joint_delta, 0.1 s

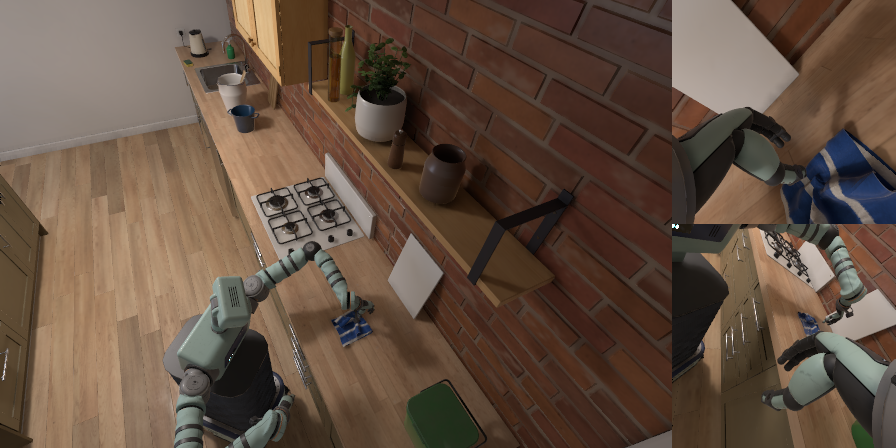R joints 98 84 -63 113 155 -82 -14, 431 -168 147, -1 0 -100, 0 100 0, 40, tips 12 13 104, 18 66 105, 3 66 106. L joints 110 79 -95 100 100 -99 126, 588 356 69, 0 0 -100, -66 -75 -1, 37, tips 13 -15 105, 17 -64 106, 3 -64 105. Torso joints 175. Camera 697 -514 1590, -21 65 -73, 94 34 3

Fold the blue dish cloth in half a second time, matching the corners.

R500500500500500500500501t500500500i500500500m500500500 L505501502497507494497502t500501500i500499500m500499500
